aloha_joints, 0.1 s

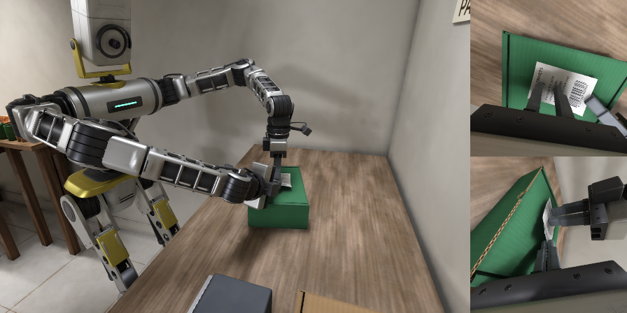R joints 89 5 -120 54 12 38 -11, 553 139 99, 4 92 -39, 2 39 92, 0. L joints 106 36 -118 82 106 -75 69, 517 215 96, 0 0 -100, 46 -89 0, 24. Torso joints 359. Base. Camera 844 -466 465, -54 75 -38, 82 57 -3
[1.858, 0.626, -2.054, 1.433, 1.852, -1.307, 1.196, 0.21, 1.550, 0.080, -2.099, 0.943, 0.209, 0.665, -0.196, 0.00, 0.359, 0.000, 0.000, 0.000]

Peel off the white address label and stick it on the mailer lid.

[1.836, 0.620, -2.054, 1.425, 1.840, -1.289, 1.196, 0.22, 1.523, 0.081, -2.084, 0.918, 0.209, 0.688, -0.226, 0.13, 0.358, 0.000, 0.000, 0.000]
